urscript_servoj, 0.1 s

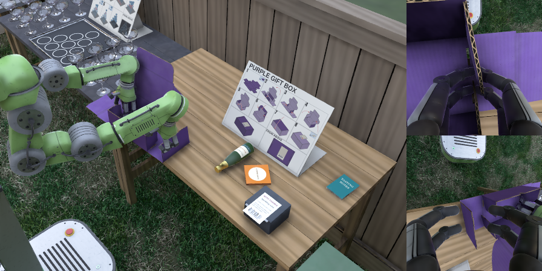R joints 19 -17 88 34 84 -147 -41, 479 -233 918, -1 41 -91, 2 91 41, 47, tips 19 -31 131, 18 31 130, -18 31 130, -18 -31 131. L joints -12 18 53 14 39 -120 -40, 542 111 794, -20 8 -98, 5 100 7, 0, tips 19 8 146, 18 -5 143, -18 -7 139, -18 7 140. Torso joints 698. Base. Camera -180 -1188 2033, 49 53 -69, 73 -68 0
servoj([0.3261, -0.2956, 1.5359, 0.5969, 1.4584, -2.5626, -0.7104]) # right
rq_move(161) # right
set_thumb([0.019, -0.031, 0.131]) # right
set_index([0.018, 0.031, 0.130]) # right
set_middle([-0.018, 0.031, 0.130]) # right
set_ring([-0.018, -0.031, 0.131]) # right
servoj([-0.2007, 0.3120, 0.9219, 0.2488, 0.6768, -2.0881, -0.7034]) # left
rq_move(255) # left
set_thumb([0.019, 0.008, 0.146]) # left
set_index([0.018, -0.005, 0.143]) # left
set_middle([-0.018, -0.007, 0.139]) # left
set_ring([-0.018, 0.007, 0.140]) # left
set_torso([0.698])
set_base([0.000, 0.000, 0.0000])

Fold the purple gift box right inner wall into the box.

servoj([0.3235, -0.2872, 1.5320, 0.5919, 1.4570, -2.5623, -0.7082]) # right
set_middle([-0.018, 0.030, 0.131]) # right
set_ring([-0.018, -0.030, 0.131]) # right
servoj([-0.1968, 0.3302, 0.8755, 0.2416, 0.6661, -2.0676, -0.7185]) # left
set_thumb([0.018, -0.005, 0.140]) # left
set_index([0.018, 0.008, 0.137]) # left
set_middle([-0.018, 0.004, 0.137]) # left
set_ring([-0.018, -0.004, 0.137]) # left
set_torso([0.697])
set_base([0.000, 0.000, 0.0002])
